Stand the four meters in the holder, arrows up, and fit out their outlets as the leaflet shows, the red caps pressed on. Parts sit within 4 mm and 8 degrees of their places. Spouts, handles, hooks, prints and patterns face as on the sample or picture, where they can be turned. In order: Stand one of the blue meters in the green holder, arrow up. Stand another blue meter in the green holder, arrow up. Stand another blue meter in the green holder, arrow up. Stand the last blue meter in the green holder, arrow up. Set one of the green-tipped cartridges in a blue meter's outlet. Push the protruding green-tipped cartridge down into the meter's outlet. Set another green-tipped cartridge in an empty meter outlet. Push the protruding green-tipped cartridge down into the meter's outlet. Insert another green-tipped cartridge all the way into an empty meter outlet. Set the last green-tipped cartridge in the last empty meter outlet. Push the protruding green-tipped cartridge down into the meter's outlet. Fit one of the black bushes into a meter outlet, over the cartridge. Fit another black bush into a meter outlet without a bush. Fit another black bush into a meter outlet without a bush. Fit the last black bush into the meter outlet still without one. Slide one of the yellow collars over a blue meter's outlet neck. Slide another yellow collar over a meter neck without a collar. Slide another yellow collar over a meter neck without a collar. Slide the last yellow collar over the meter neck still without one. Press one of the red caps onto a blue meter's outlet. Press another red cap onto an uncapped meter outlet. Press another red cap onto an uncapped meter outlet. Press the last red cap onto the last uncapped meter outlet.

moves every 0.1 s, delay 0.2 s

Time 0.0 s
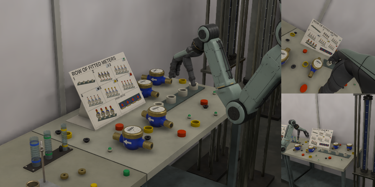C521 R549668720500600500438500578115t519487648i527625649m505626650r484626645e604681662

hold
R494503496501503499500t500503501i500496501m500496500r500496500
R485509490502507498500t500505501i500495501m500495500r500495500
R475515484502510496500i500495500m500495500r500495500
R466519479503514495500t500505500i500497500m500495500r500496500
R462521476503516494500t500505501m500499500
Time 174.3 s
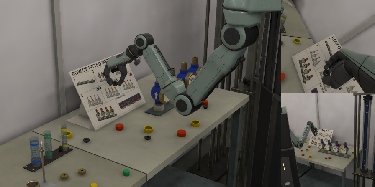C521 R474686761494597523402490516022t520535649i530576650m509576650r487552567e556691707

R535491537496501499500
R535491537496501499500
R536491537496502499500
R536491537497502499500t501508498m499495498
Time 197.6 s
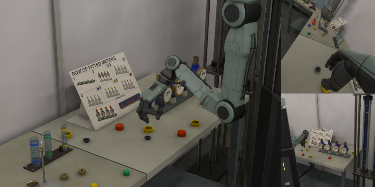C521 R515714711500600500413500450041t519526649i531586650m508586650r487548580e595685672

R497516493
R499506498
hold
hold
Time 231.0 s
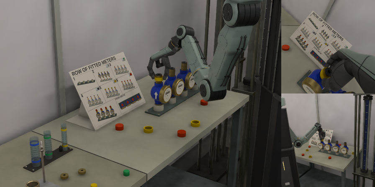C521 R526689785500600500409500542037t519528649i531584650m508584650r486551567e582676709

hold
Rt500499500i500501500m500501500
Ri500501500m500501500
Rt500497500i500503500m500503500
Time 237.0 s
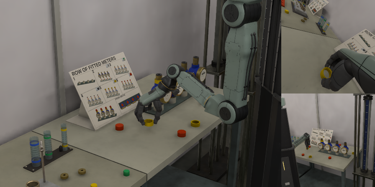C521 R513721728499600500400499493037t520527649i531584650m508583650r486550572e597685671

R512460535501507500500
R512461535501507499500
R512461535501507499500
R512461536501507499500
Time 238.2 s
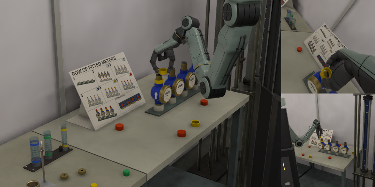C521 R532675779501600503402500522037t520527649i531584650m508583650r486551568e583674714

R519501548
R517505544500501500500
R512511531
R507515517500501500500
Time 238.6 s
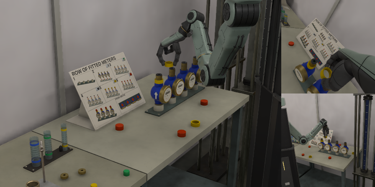C521 R540674801500600500403500524037t520527649i531584650m508583650r486551568e585665729

R502511506
R500504501
hold
hold
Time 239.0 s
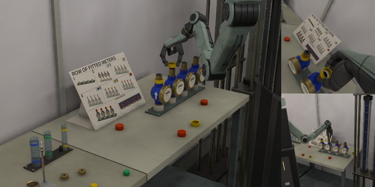C521 R544679811500600499403500526037t520527649i531584650m508583650r486551568e587662734

hold
hold
hold
R501501499
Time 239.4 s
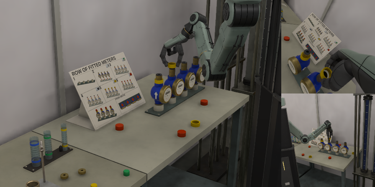C521 R544679811500600499403500526037t520527649i531584650m508583650r486551568e587663734

R501503499
R501504499
R501505499
R500508500
R500511500
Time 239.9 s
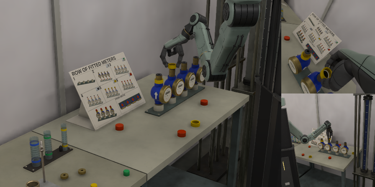C521 R544680810500600499403500526037t520527649i531584650m508583650r486551568e587663733

R500513499
R500514500
R500513500
R500512500t500508499i500496499m500496499
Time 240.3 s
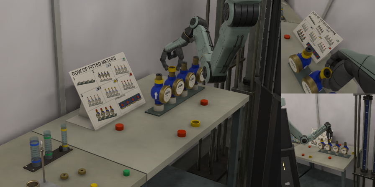C521 R544685810500600499403501526037t520527649i531584650m508583650r486551568e588664731

R500510500t500503500i500499500m500499500
R500507500t500499500i500501500m500501500
R500504499
R500501499i500501500m500501500
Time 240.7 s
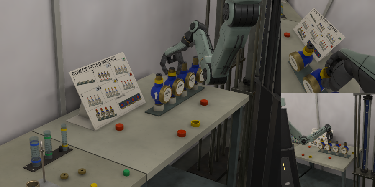C521 R544690810500600499403500526038t520527649i531584650m508583650r486551568e588666730

Rt500499500i500501500m500501500
Rt500497500i500503500m500503500
Rt500493500i500507500m500507500r500499503
Rt500495500i500505500r500499506
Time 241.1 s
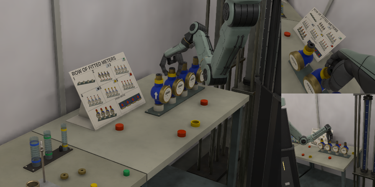C521 R544691810500600499403500526041t519525649i531586650m508585650r486551568e588666729

Rt500498500r500499506
Rr500499507
Rr500499506
hold
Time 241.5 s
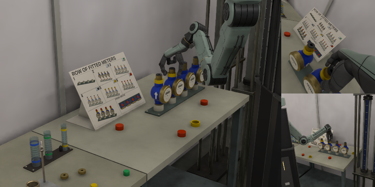C521 R544691810500600499403500526053t519520649i531592650m508592650r486550573e588666729

hold
R500487500
R500474499
R497464496
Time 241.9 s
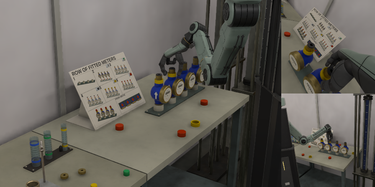C521 R544691810500600499403500526053t519520649i531592650m508592650r486549579e588666729

R492460489500500501500t500499500i500501500m500501500
R483468478500500502500t500498500i500503500m500502500
R475482466500500502500
R472494460500500502500
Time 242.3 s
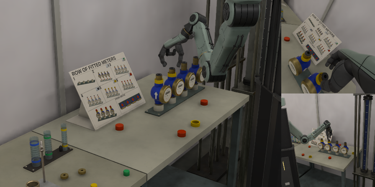C521 R543677808500600500403499526053t519520649i531592650m508592650r486549579e587663732

R471501459
R473508460
R474513460
R475517461
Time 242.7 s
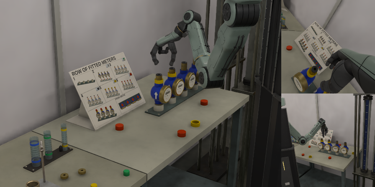C521 R531672792497600501404497526057t519519649i531594650m508594650r486549579e582669723

R476519460
R477520461499500499500
R477521461
R477521462
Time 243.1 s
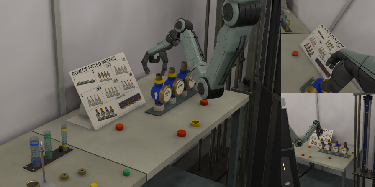C521 R520679774497600501404497526057t519519649i531594650m508594650r486549579e580676709

R477521462500499499500
R477521462
R478520463
R483516471499500500500
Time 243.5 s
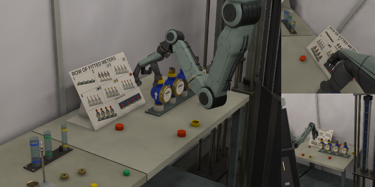C521 R509689757499600500403499526057t519519649i531594650m508594650r486549579e580681695

R488511480
R494505490500500500500
hold
R500500500
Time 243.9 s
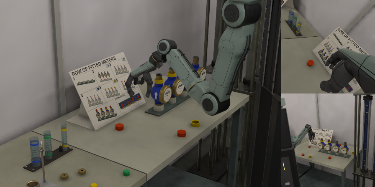C521 R502696743500600500403500526057t519519649i531594650m508594650r486549579e582683687

hold
hold
B497500500
B490500500
B483500500
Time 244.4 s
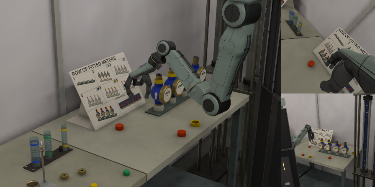C521 R501696743500600500403500526057t519519649i531594650m508594650r486549579e582683686

B477500500
B471500500
B465500500
B459500500
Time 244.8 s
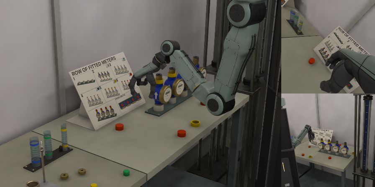C521 R508696744500600500403500526057t519519649i531594650m508594650r486549579e589683687

B455500500
B451500499
B446500499
B443500500
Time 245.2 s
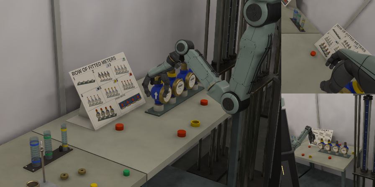C521 R525696747500600500403500526057t519519649i531594650m508594650r486549579e606683691

B441500500
B439500500
B437500499
B437500499
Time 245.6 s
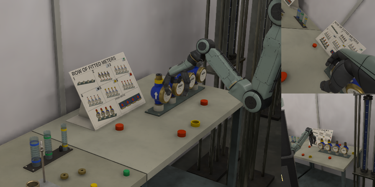C521 R550696752500600500403500526057t519519649i531594650m508594650r486549579e631683695

B438500500
B439500500
B440500500
B443500499
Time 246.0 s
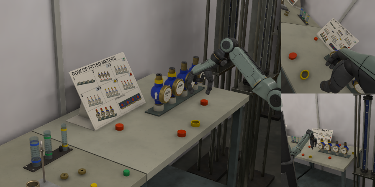C521 R578696757500600500403500526057t519519649i531594650m508594650r486549579e659683700

B447500499
B450500500
B454500500
B460500500
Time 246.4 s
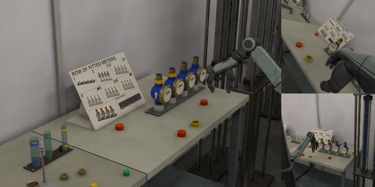C521 R604696761500600500403500526057t519519649i531594650m508594650r486549579e684683705

B465500500
B471500500
B477500500
B484500500
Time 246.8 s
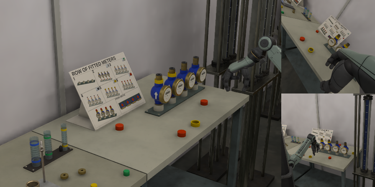C521 R622696765500600500403500526057t519519649i531594650m508594650r486549579e703683708

B490500500
B496500499
B500500492
B501500480
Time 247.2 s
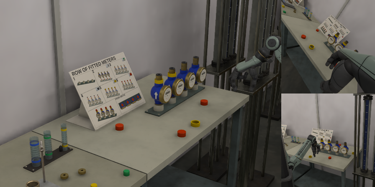C521 R630696766500600500403500526057t519519649i531594650m508594650r486549579e710683709

B500500468
R501500501 B500500458
B500500449
R501500501 B500500444
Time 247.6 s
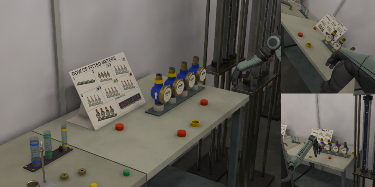C521 R633696772500600500405500532057t519519649i531594650m508594650r486549579e711683711

B500500443
B500500444
B500500447
B500500454
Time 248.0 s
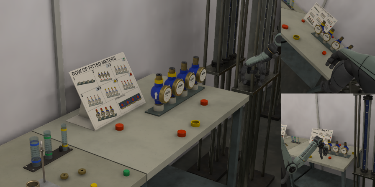C521 R648696790500600500412500547057t519519649i531594650m508594650r486549579e714683717

B500500464
R499500499 B500500475
B500500487
R499500499 B502500496
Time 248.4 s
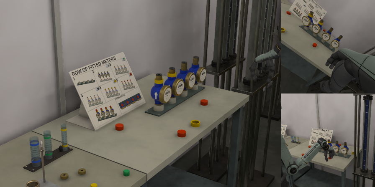C521 R663696803500600500419500559057t519519649i531594650m508594650r486549579e717683721

B508500496
B517500491
B525500485
R497501501 B533499481
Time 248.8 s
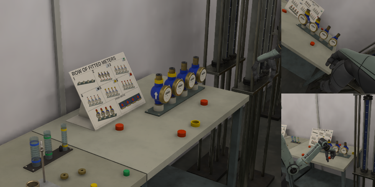C521 R664696805500600500421500561057t519519649i531594650m508594650r486549579e717683722

B539499477
B546499474
R500500500 B551499471
B555498468
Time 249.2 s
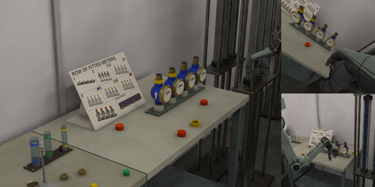C521 R657696813500600500425500566057t519519649i531594650m508594650r486549579e705683727

B557498466
B559498467
B561498466
B560498466
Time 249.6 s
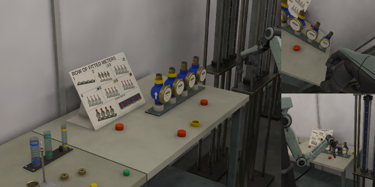C521 R645696828500600500432500573057t519519649i531594650m508594650r486549579e684683737

B558498467
B555498468
B552498470
B547499474
